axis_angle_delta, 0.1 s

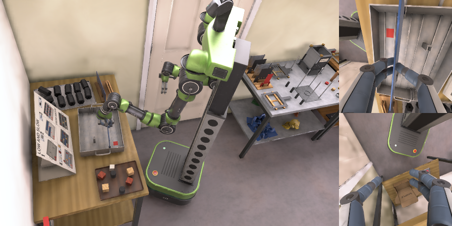R 281 -220 52, -6 16 -98, -33 93 18, 60, tips 0 -39 145, 12 38 147, -12 38 147. L 494 306 130, -10 -12 -99, 86 49 -14, 0, tips 0 7 144, 12 -7 146, -12 -7 146. Base. Camera 45 1224 1484, 7 -65 -76, -95 -28 16

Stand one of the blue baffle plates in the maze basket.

right position: 0.0 0.0 0.0; gripper: 6.0; thumb: 0.0 0.0 0.0; index: 0.0 0.1 0.0; middle: 0.0 0.1 0.0
left position: 0.0 0.1 -1.3; rotation: 0.93 0.38 0.00 0.7; thumb: 0.0 -2.4 -1.5; index: 0.0 2.4 -1.3; middle: 0.0 2.5 -1.4
base: 0.0 0.0 0.0
